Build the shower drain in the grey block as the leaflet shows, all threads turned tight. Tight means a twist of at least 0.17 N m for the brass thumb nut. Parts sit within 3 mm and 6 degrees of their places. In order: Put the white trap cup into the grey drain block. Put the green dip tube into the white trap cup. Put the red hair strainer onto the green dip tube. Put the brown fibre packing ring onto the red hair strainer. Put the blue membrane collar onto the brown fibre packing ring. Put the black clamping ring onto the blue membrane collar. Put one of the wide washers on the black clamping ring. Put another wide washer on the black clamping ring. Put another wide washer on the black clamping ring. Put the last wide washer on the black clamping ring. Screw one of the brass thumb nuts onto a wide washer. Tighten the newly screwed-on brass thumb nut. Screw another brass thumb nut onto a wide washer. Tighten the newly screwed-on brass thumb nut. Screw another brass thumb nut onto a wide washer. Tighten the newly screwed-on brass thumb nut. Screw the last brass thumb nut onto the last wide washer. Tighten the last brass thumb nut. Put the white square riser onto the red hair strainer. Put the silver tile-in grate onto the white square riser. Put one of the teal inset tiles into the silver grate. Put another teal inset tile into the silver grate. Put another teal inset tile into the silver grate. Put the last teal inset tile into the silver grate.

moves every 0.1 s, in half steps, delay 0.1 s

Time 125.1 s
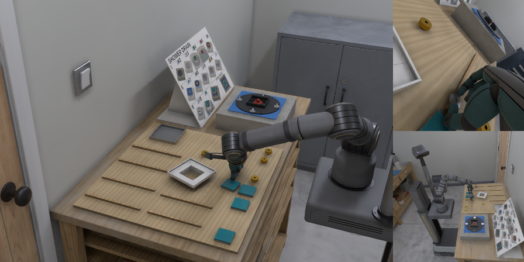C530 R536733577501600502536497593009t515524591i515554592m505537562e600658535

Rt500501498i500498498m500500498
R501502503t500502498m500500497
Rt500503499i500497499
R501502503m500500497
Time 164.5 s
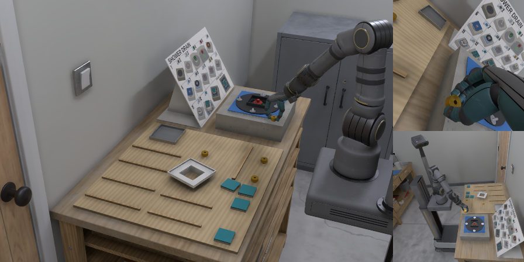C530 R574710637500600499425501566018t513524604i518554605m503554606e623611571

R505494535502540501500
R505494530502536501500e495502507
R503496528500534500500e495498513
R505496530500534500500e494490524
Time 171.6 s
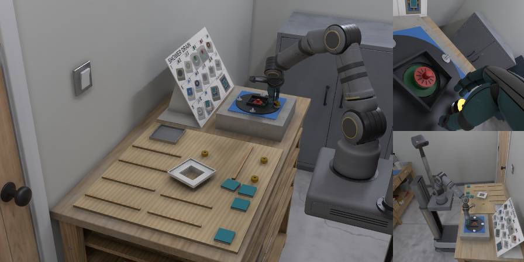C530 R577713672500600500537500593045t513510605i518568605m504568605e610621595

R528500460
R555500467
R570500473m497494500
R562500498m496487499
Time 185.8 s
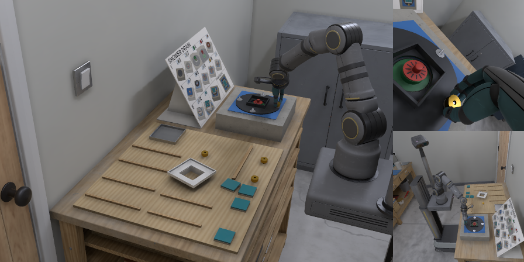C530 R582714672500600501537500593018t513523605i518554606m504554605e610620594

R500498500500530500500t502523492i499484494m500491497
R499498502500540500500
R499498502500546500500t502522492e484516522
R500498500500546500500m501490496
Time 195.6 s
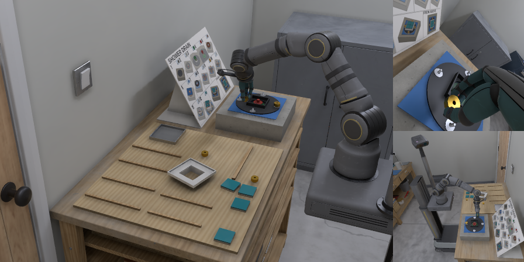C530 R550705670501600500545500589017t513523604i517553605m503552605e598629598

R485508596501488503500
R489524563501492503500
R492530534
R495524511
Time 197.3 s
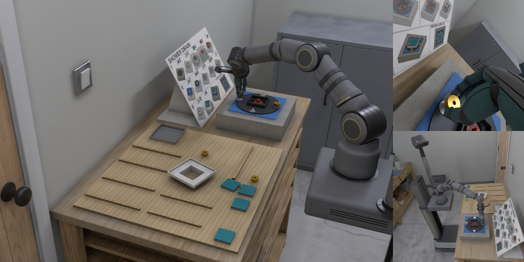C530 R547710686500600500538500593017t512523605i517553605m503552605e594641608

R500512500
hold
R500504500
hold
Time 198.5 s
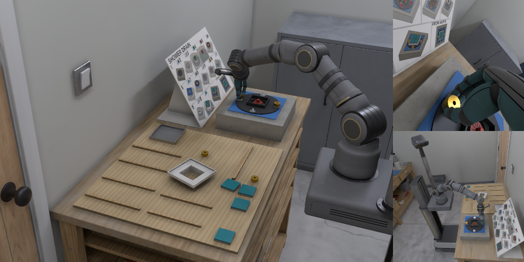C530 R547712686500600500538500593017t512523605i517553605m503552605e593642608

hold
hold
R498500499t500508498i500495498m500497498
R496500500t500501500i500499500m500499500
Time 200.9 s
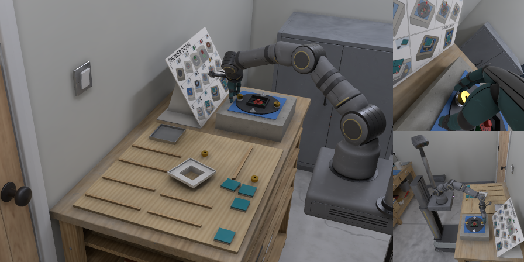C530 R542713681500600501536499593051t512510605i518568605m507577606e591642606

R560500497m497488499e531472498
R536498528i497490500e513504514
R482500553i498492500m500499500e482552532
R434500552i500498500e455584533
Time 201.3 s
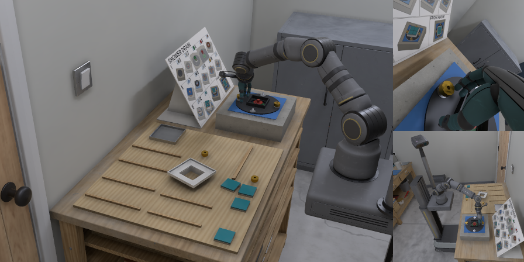C530 R551712682500600500537500593046t512510605i518568605m503567605e596636605

R423502513i500501500e454566515
R445500472m500501500
R490498457
R530498461
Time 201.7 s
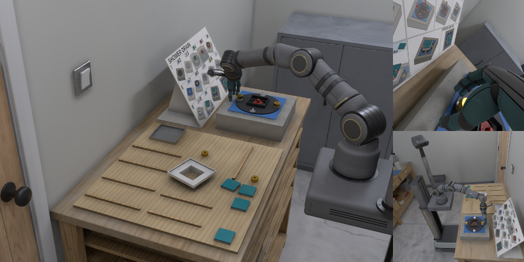C530 R540713684500600500537500593046t512510605i517568605m504568605e590646609

R557500468
R570500473m497495499
R562500496m496488499
R536498528i498490500
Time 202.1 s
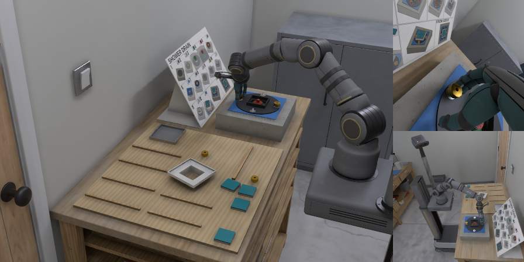C530 R548713680500600501536500593052t512510605i519577605m504571605e594637605

R482498553i499491500m500499500
R434502552i500498500
R423502513i500501500
R445502472
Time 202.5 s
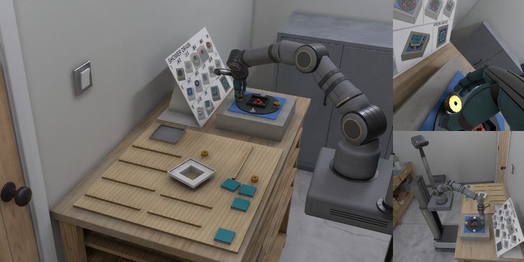C530 R544713687500600500537500593046t512510605i517567605m503568605e593642608

R490498457
R530498461
R557498468e540440482
R572500474
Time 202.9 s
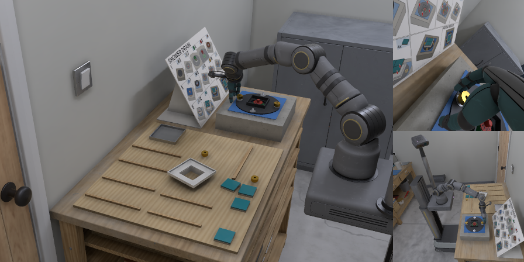C530 R542713681499600501536499593050t512510605i517568605m507577606e591642606

R561500495m496488499
R536498528i498490500
R480498552i499492500m500499500
R434500552i500498500
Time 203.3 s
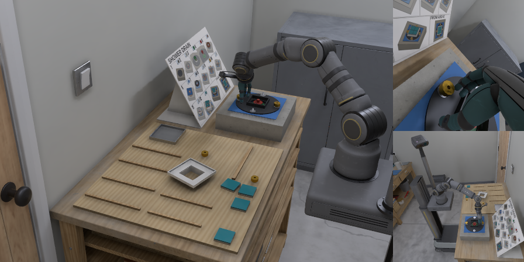C530 R551713682500600500537500593046t512510605i518569605m503567605e596636605

R425502514i500501500
R445502472
R490498457
R530498461
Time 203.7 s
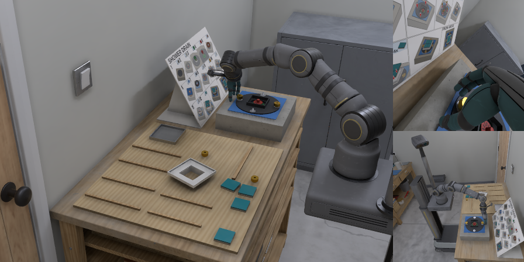C530 R540713684500600500537500593046t512510605i518568605m504568605e590646608

R557498468
R572500474
R560500497m496488499e533470499
R536498528i497490500
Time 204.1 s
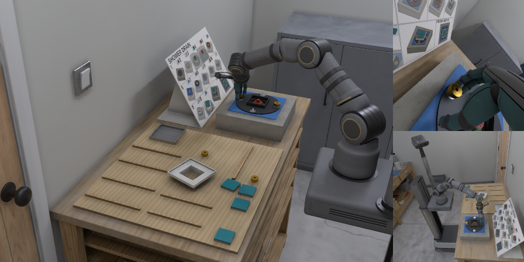C530 R548713680500600501536499593052t512510605i519576605m504571605e594637605

R480498552i499492500m500499500
R434500552i500498500
R425502514
R445502472i500501500
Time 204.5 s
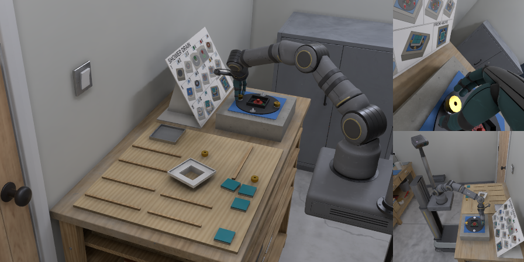C530 R544713687500600500537500593046t512510605i518567605m503568605e593642609

R490498457i500501500
R530496461
R557498468
R572500474
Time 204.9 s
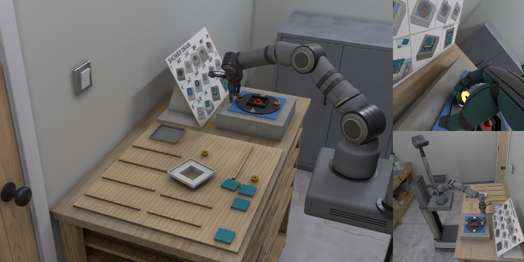C530 R542713681499600501536499593050t512510605i518568605m507577606e591642606

R561500495m496488499
R537498526i497491501m498492499
R480500552i498492501m500498500
R436502553i500498500m500501500
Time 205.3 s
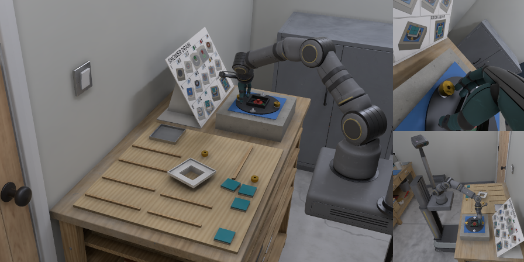C530 R551713682500600500537500593046t512510605i518569605m503567605e596636605

R425502514
R446500473i501501500e477520497
R490498457i500501500
R528498460
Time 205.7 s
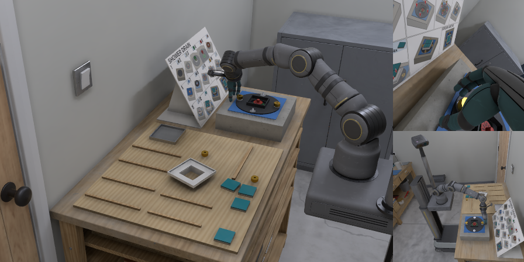C530 R540713684500600500537500593046t512510605i518568605m503569605e589646608

R555500467
R569500471m498493500
R560500497m498487500
R544498525i497490500m499492499
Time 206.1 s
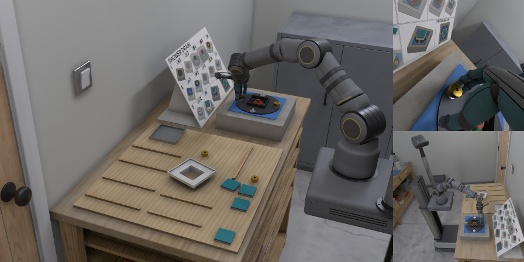C530 R548713680500600501536500593052t512510605i519577605m504571605e594637605

R524498536i498491500m500499500
Ri500498500
Rm500502500
Ri501502500
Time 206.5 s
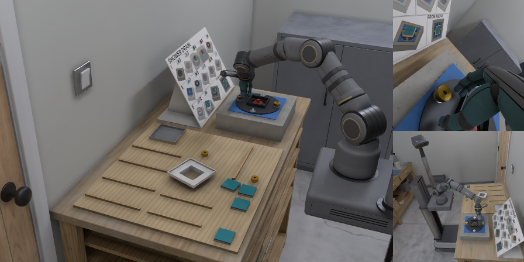C530 R552713684500600500537500593045t512510605i517567605m504568605e596637606

Rm500501500
Ri500501500
hold
hold
hold
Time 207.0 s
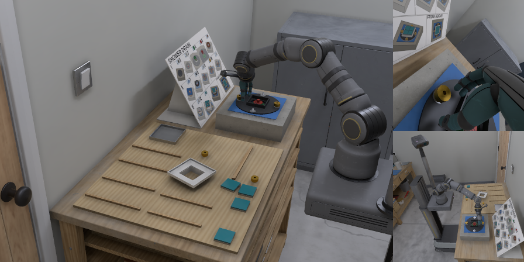C530 R552713684500600500537500593047t512510605i518569605m504569605e596637606

hold
hold
hold
hold
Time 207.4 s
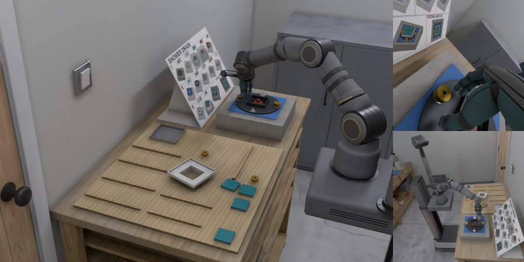C530 R552713684500600500537500593047t512510605i518569605m504569605e596637606

hold
hold
hold
R457500519
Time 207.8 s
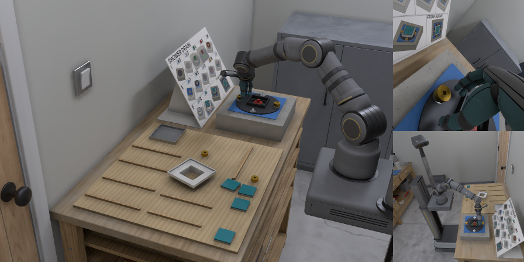C530 R552713684500600500537500593047t512510605i518569605m504569605e596637606

R422500530
R415502505
R443502471
R491500455
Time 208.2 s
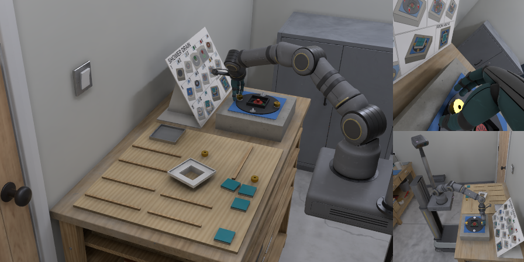C530 R543713687500600500537500593047t512510605i518569605m504569605e590646609

R530498461e526448481
R557500468e540440482
R572500474m497495499
R560500497m496488499
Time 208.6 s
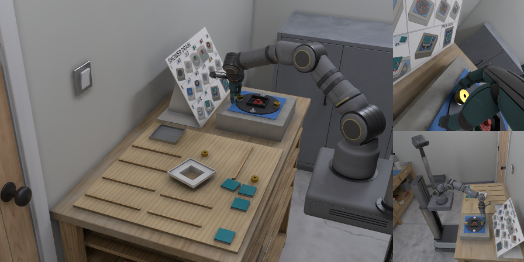C530 R543713681499600501536499593052t512510605i518570605m507579606e592639606

R536498528i497490500m498492499
R482500553i498491500m500498500
R434500552i500498500m500501500
R423502513
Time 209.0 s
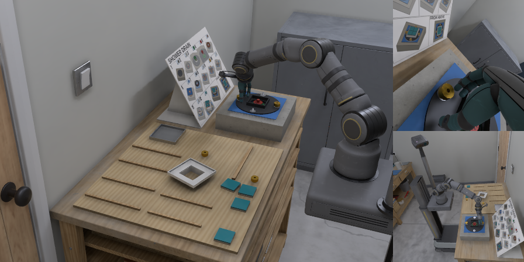C530 R550713684500600500537500593045t512510605i517568605m503567605e595638607

R445500472
R491498455i500501500
R530498461
R557500468m500499500
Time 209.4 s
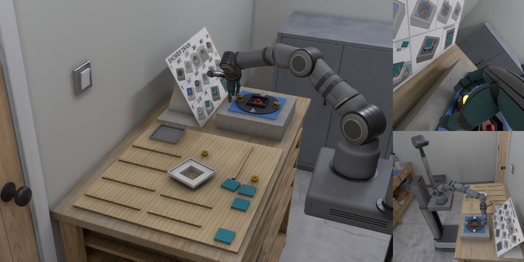C530 R540713683500600500537500593047t512510605i518568605m503570605e589644607

R572500474m498494500
R562500496m497488500e533470499
R538498527i497490500m498492499
R480498552i498492500m499498500
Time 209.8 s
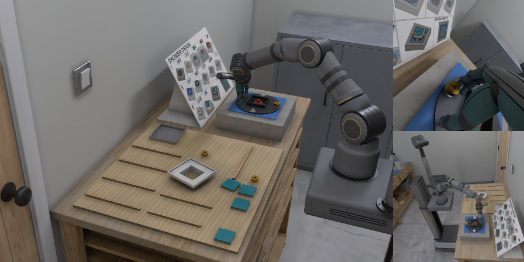C530 R549713680500600501537500593050t512510605i519574605m504569606e595635604

R434502552i500498500m500501500
R423502513i500501500
R445502472
R490498457
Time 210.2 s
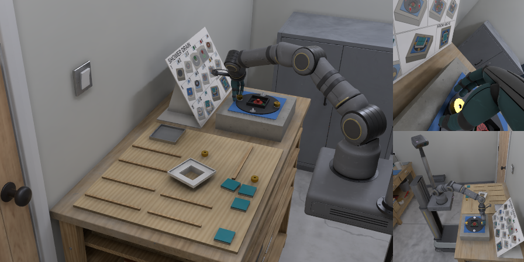C530 R544713687500600500537500593045t512510605i517567605m503568605e591646609

R530498461
R557498468
R572500474
R562500498m496488499
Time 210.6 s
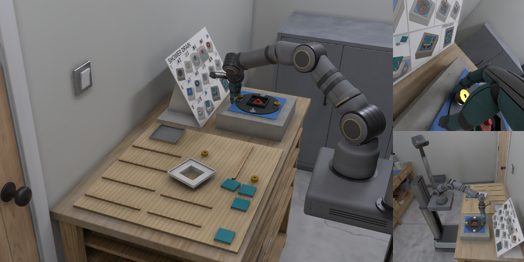C530 R543713681499600501536499593052t512510605i518570605m507579606e592639605

R538498529i498490501m498492499
R480498552i499492501m500498500
R434500552i500498500m500501500
R423502513e460566518
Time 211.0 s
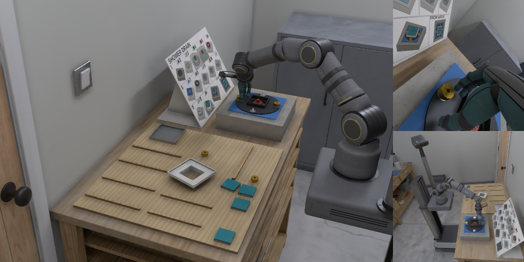C530 R550713684500600500537500593046t512510605i518568606m503567605e595638606

R446502473e477520497
R491498455i500501500
R530498461
R555500467
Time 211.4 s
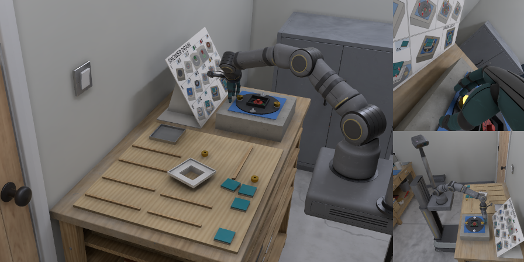C530 R540713683500600500537500593047t512510605i518568605m504570605e590644607

R570500473m498493500
R560500497m498487499
R538498527i497491500m499491499
R482498553i498492500m499498500
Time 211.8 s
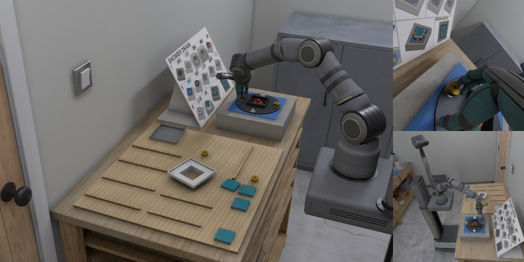C530 R549714680500600501537500593050t512510605i519574605m504569605e595636605

R434500552i500498500m500502500
R423502513
R446502473i500501500
R491498455i500501500
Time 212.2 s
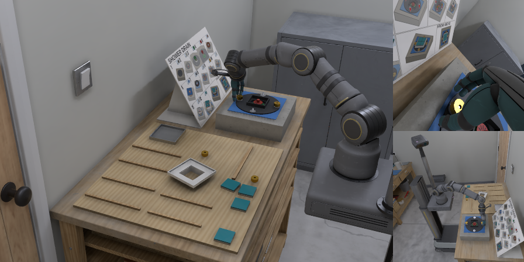C530 R543714687500600500537500593046t512510605i518568605m504568605e590646609

R530496461
R557498468e538440482
R570500473m497493500e541446485
R564500497m495487500e533472499
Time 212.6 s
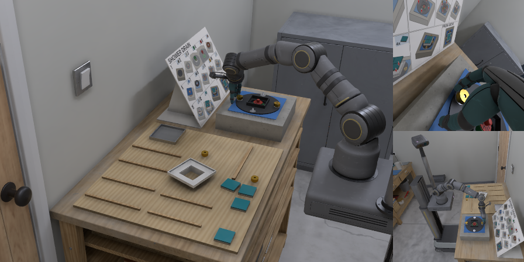C530 R543713681499600501536499593052t512510605i518569605m508579606e592639605

R543500527i497492500m497487499
R482496551i497491500m499497500
R434500552i499498500m500501500
R423502513m501503500
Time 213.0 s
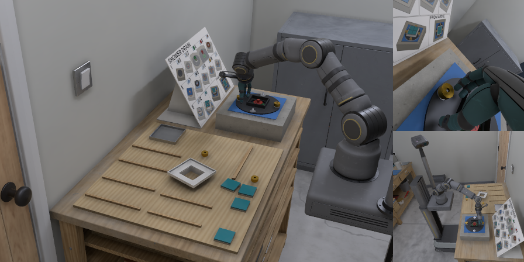C530 R551713682500600500537500593046t512510605i518569605m503566605e595638607

R446502473
R490498457m500501500
R530496461
R557498468
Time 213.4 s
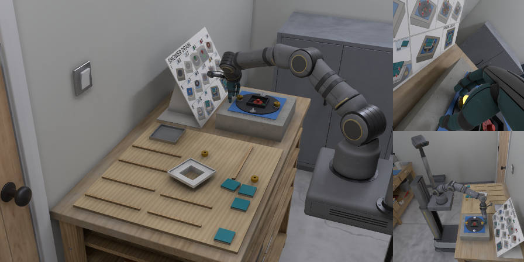C530 R540714683500600500537500593047t512510605i517568605m504569605e590644607

R572500474m498495499
R574500499m494490499
R565500526i498498500m492484499
R550500530i492495500m496484498
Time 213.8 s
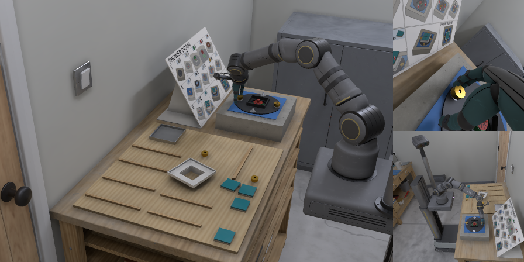C530 R546713680498600501533500594053t512510605i526572605m507578606e595636604

Ri496496500m499497500
R501502509i499499500m500502501
hold
Rm500503500
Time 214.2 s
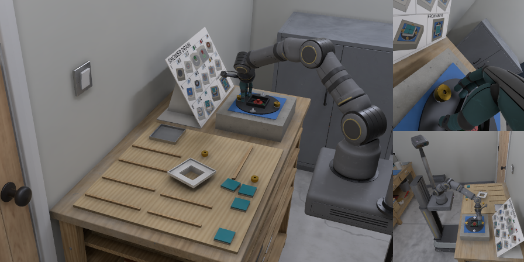C530 R552714684500600500537500593045t512510605i517568605m503566605e596637606

R497498501t500502500i500497500m500497500
R489498506t500505500i500495500m500495500
R479500508i500495500
R474500511t500504500i500494500m500495500
